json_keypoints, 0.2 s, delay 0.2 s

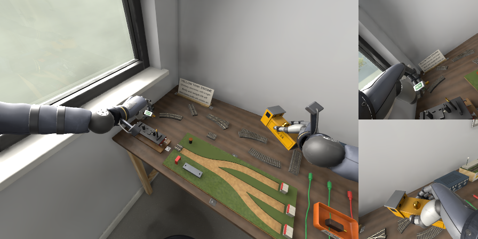R 503 -397 193, 74 20 -64, 26 -96 0, 41, tips 15 14 124, 21 70 125, 4 70 125, -12 71 122, -28 74 109. L 590 131 177, 45 -22 -87, -76 42 -50, 14, tips 14 -31 124, 23 -61 125, 5 -61 125, -10 -43 56, -22 -42 51. Base. Camera 131 0 611, 70 0 -72, 0 -100 0
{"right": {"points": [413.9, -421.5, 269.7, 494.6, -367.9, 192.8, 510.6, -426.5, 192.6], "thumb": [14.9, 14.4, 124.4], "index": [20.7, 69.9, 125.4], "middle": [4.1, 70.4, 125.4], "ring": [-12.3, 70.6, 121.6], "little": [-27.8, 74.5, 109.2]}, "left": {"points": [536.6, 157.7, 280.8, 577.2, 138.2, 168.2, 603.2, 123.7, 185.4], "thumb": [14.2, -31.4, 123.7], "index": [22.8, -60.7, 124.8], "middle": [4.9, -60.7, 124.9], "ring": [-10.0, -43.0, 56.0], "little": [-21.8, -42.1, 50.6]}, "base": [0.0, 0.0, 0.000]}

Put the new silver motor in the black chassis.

{"right": {"points": [413.7, -421.9, 269.7, 496.4, -375.4, 192.7, 508.5, -419.6, 192.6], "thumb": [15.6, 36.5, 120.4], "index": [20.2, 58.9, 123.2], "middle": [4.3, 63.4, 123.4], "ring": [-12.1, 67.0, 120.8], "little": [-27.7, 74.3, 109.2]}, "left": {"points": [570.1, 153.7, 274.2, 583.4, 146.6, 154.8, 600.0, 136.1, 158.9], "thumb": [16.5, -54.1, 114.8], "index": [21.4, -49.2, 120.3], "middle": [4.9, -48.3, 119.2], "ring": [-10.1, -43.3, 56.0], "little": [-21.4, -42.1, 50.5]}, "base": [0.3, 0.0, 0.000]}
